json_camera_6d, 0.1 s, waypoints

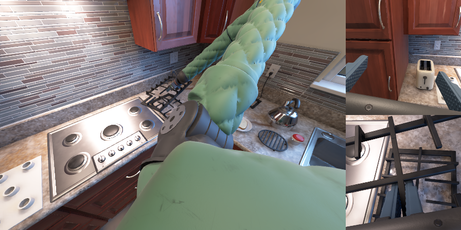R -37 -208 953, -57 28 77, 54 -59 61, 8. L -643 435 -277, -77 -39 51, 63 -32 71, 110. Base. Head -74 44. Camera 704, 0 -72 -69
{"right": {"position": [-0.037, -0.208, 0.953], "rotation": [-0.622, -0.761, -0.184, 0.537, -0.585, 0.608], "gripper": 0.008}, "left": {"position": [-0.643, 0.435, -0.277], "rotation": [0.113, -0.864, -0.490, 0.628, -0.320, 0.709], "gripper": 0.110}, "base": [0.000, 0.000, 0.000], "head": [-1.298, 0.760]}

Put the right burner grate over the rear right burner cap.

{"right": {"position": [-0.099, -0.189, 0.933], "rotation": [-0.702, -0.622, -0.347, 0.255, -0.675, 0.692], "gripper": 0.000}, "left": {"position": [-0.643, 0.435, -0.276], "rotation": [0.113, -0.864, -0.491, 0.628, -0.321, 0.709], "gripper": 0.110}, "base": [0.000, 0.001, 0.001], "head": [-1.284, 0.760]}
